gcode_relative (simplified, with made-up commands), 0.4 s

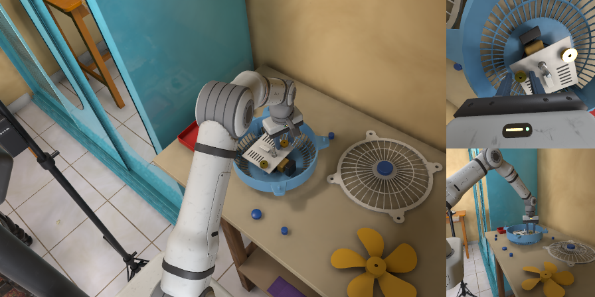R 632 208 59, 1 1 -100, -93 38 -1, 37. Camera 20 -334 1095, 36 51 -78, 68 -72 -16

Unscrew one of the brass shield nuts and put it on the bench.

G91 G1 X0.2 Y0.0 Z0.6 A0.0 B0.0 C0.0 S0.0
